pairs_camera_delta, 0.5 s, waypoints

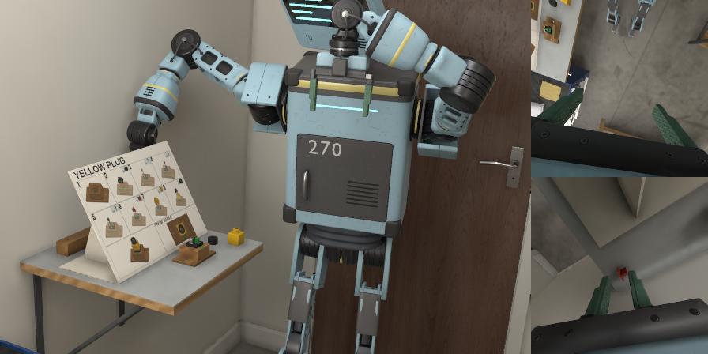R -392 66 2043, -10 95 30, -69 15 -71, 29. L 167 -156 1489, -5 96 27, 96 13 -27, 110. Base. Camera 714, 5 -96 -27

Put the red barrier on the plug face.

R: position x=-5 y=+15 z=+6 rotation rx=+2.8 ry=-16.4 rz=-3.6 | L: position x=+0 y=-1 z=-1 | base forward=+0 left=+0 turn_left=+0.0
